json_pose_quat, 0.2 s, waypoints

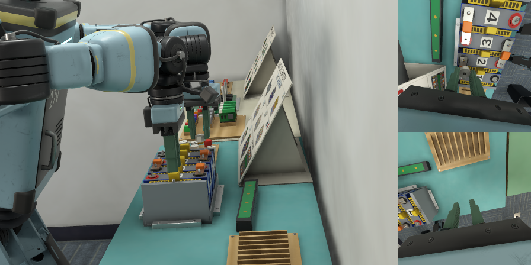R 376 -331 207, 0 -2 -100, -10 -99 2, 24. L 428 14 168, 0 0 -100, -97 22 0, 23. Base. Camera 440 -1474 572, -1 97 -26, 100 -1 -9
{"right": {"position": [0.376, -0.331, 0.207], "rotation": [0.009, 0.999, -0.051, 0.002], "gripper": 0.024}, "left": {"position": [0.428, 0.014, 0.168], "rotation": [0.001, 0.623, -0.782, 0.000], "gripper": 0.023}, "base": [0.000, 0.000, 0.000]}

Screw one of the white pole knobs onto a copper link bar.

{"right": {"position": [0.376, -0.330, 0.208]}, "left": {"position": [0.431, 0.004, 0.158], "rotation": [0.002, 0.637, -0.771, 0.003], "gripper": 0.017}}
